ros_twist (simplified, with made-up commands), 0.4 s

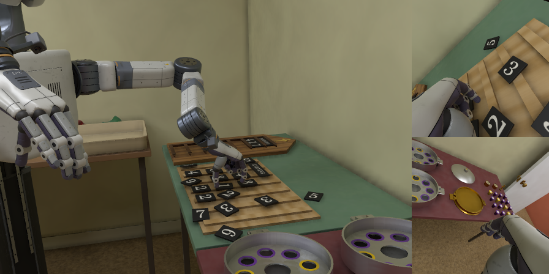R 516 -353 323, 0 0 -100, 100 0 0, 96, tips 15 -12 123, 21 106 124, 4 106 125, -13 107 122, -28 104 102. L 526 292 61, -8 9 -99, -71 -71 -1, 46, tips 15 -5 124, 15 -89 125, 6 -44 74, -10 -40 66, -21 -39 60. Base. Camera 959 -744 488, -43 87 -25, 90 43 -5

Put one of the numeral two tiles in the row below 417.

right_twist: {linear: {x: 0.000, y: 0.000, z: 0.000}, angular: {x: 0.00, y: 0.00, z: 0.00}}
right_gripper: {position: 0.096}
right_thumb: {thumb_x: 0.000, thumb_y: 0.000, thumb_z: 0.000}
right_index: {index_x: 0.000, index_y: 0.000, index_z: 0.000}
right_middle: {middle_x: 0.000, middle_y: 0.000, middle_z: 0.000}
right_ring: {ring_x: 0.000, ring_y: 0.000, ring_z: 0.000}
right_little: {little_x: 0.000, little_y: 0.000, little_z: 0.000}
left_twist: {linear: {x: -0.001, y: -0.006, z: -0.029}, angular: {x: 0.05, y: 0.08, z: 0.99}}
left_gripper: {position: 0.046}
left_thumb: {thumb_x: 0.000, thumb_y: 0.000, thumb_z: 0.000}
left_index: {index_x: 0.000, index_y: 0.000, index_z: 0.000}
left_middle: {middle_x: 0.000, middle_y: 0.000, middle_z: 0.000}
left_ring: {ring_x: 0.000, ring_y: 0.000, ring_z: 0.000}
left_little: {little_x: 0.000, little_y: 0.000, little_z: 0.000}
cmd_vel: {linear: {x: 0.000, y: 0.000}, angular: {z: 0.000}}
